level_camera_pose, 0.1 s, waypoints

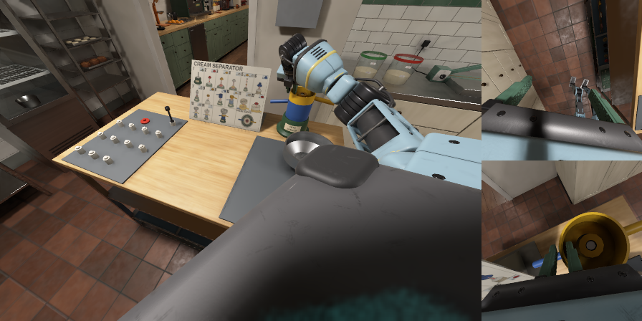R 235 333 734, 28 86 42, 84 -1 -54, 18. L -566 214 -42, 0 100 0, 77 0 64, 110. Base. Head -40 48. Camera 1375, 0 74 67, 100 0 0
R559583434528586542584499446018 L358554239500600500577500564110 B500500500 E500500

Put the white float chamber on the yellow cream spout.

R559578433528586542584499446018 E501500
